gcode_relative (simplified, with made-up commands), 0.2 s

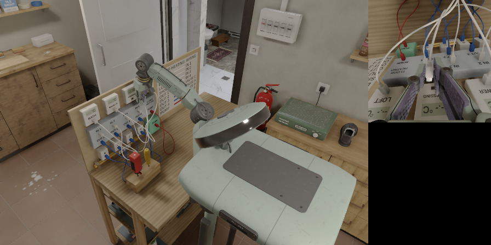R 771 -174 1158, 24 -3 -97, 14 99 1, 15. Base. Camera -141 588 1919, 50 -61 -62, -77 -63 1

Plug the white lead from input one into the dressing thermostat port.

G91 G1 X17.6 Y2.4 Z-4.7 A0.0 B0.0 C0.0 S0.4
